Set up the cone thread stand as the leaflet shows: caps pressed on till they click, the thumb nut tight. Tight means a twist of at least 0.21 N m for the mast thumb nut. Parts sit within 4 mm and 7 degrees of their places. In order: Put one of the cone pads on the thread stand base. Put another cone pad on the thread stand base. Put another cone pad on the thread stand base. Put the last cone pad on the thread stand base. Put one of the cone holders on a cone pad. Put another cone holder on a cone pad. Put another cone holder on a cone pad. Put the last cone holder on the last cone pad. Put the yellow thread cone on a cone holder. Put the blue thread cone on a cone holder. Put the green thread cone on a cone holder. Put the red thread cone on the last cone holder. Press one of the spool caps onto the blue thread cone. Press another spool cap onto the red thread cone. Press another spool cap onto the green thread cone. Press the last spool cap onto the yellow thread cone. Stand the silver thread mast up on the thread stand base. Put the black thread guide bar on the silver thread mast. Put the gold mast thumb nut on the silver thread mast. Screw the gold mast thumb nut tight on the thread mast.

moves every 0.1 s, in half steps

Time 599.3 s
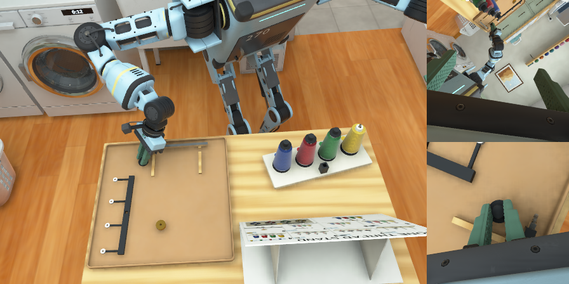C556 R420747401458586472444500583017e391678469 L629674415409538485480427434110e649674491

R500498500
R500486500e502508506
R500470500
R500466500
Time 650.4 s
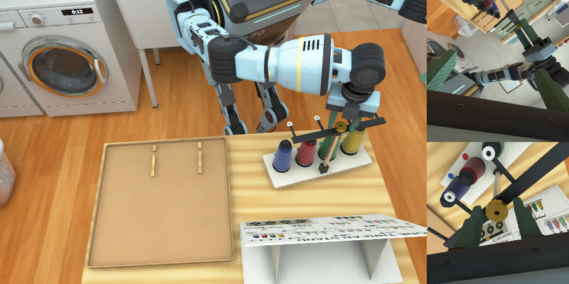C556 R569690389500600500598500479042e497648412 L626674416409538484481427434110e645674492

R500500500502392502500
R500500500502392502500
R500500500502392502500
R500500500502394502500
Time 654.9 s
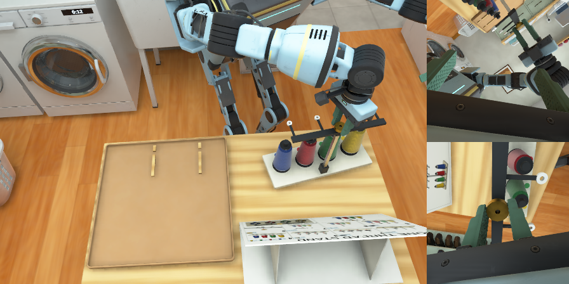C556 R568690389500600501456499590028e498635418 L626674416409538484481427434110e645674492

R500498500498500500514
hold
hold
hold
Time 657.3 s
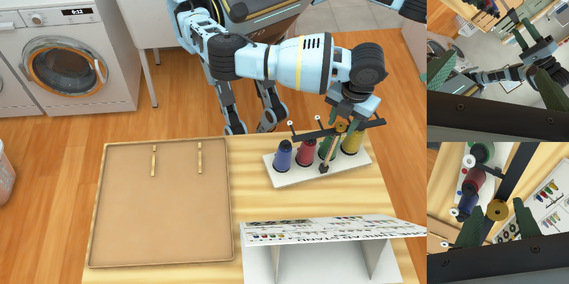C556 R568690389500600500582500442042e496646412 L626674416409538484481427434110e645674492

R500502500502394502500
R502500500502394500500
R500500502502392502500
R500500500500392502500
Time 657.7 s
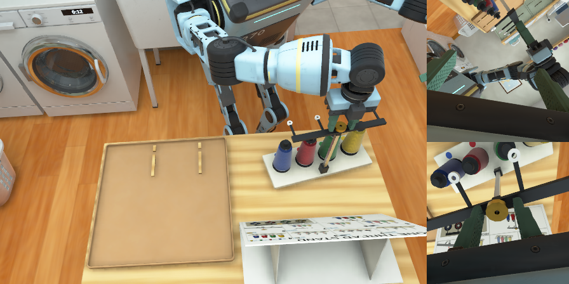C556 R568690389500600500598500519042e496649411 L626674416409538484481427434110e645674492

R500500500502394502500
R500500500502394502500
R502500500502400502500e500500502
R500500500500438502500
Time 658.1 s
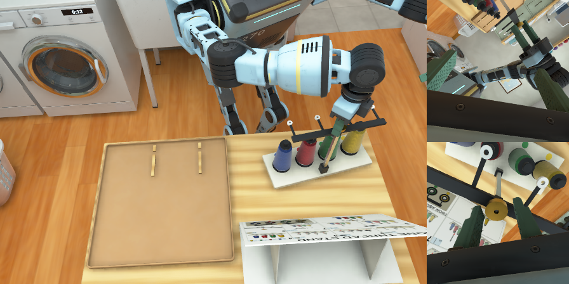C556 R568690389500600500560500580042e497650411 L626674416409538484481427434110e645674492

R500500500500478500500
hold
R500500500
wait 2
R498500502500500500460
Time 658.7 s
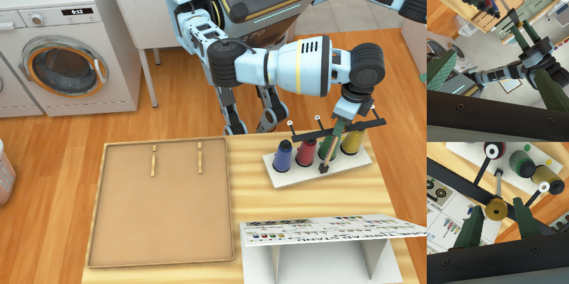C556 R568690389500600500557500582042e497650411 L626674416409538484481427434110e645674492

R498500500500500500460
R498500500500500500463
hold
R500500500500508500500
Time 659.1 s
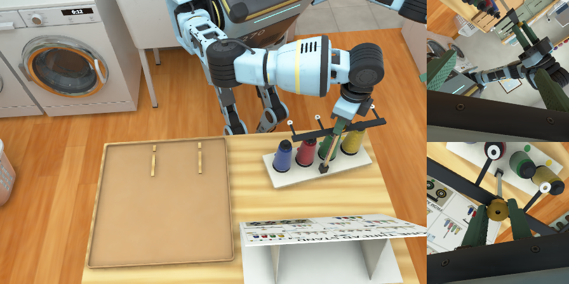C556 R568690389500600500557500582028e496650411 L626674416409538484481427434110e645674492

R500500500498544500500
R500500500498584500500
R500500500498602498500
R500500498498606498500
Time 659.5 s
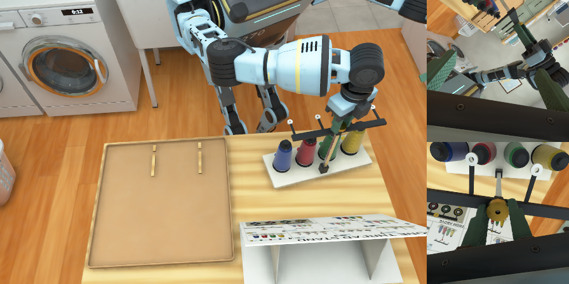C556 R568690389500600500590500543028e496649411 L626674416409538484481427434110e645674492

R500500498498608498500
R500500500498608498500
R500500500498608498500e498486504
R500500500498608498500
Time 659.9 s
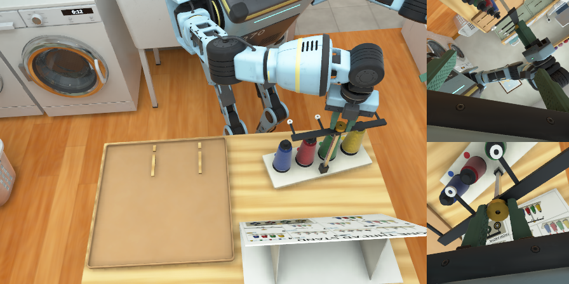C556 R568690389500600501594500465028e496648411 L626674416409538484481427434110e645674492

R500500500498608498500
R500498498496608498500
R500498498496608498500
R500498498496608498500e498484506
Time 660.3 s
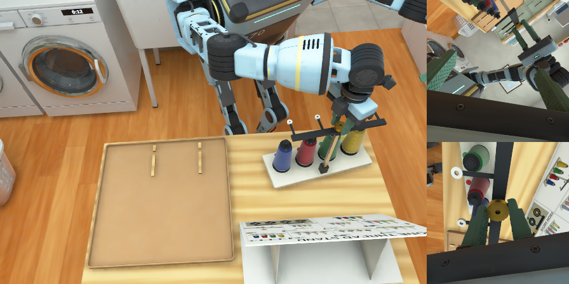C556 R568690389500600501539501408028e496646412 L626674416409538484481427434110e645674492

R500498498496606498500
R500498498496608498500
R500498498496608498500
R498498498496606498500
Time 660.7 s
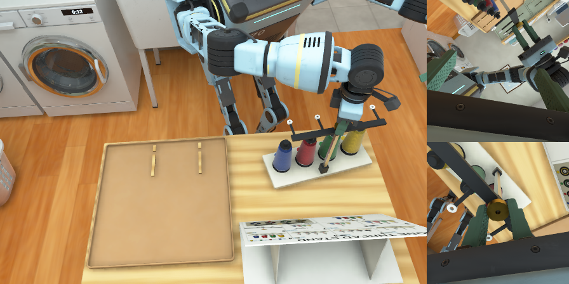C556 R568690389500600501461501408028e496643413 L626674416409538484481427434110e645674492

R498498500496608500500e499482508
R498498500498608500500
R500498500498606500500
R500498498496608500500
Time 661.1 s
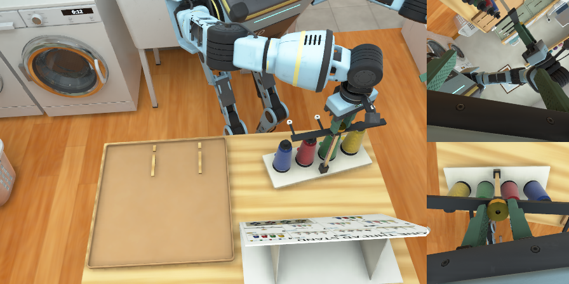C556 R568690389501600501411501455028e496641414 L626674416409538484481427434110e645674492

R498498500496608500500e503480510
R498498500498608500500
R500498500498608500500
R500498500498606498500
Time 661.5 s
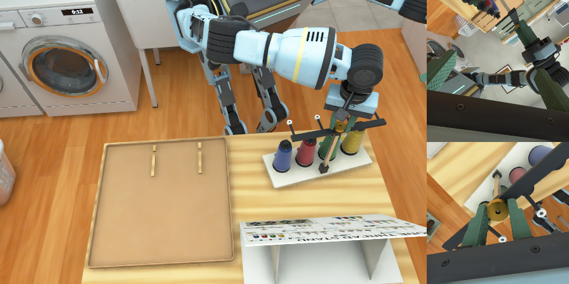C556 R568690389500600500410500543028e496637416 L626674416409538484481427434110e645674492

R498498498498608498500
R500498498498600498500e503480514
R500498498498562500500
R500498500498522500500
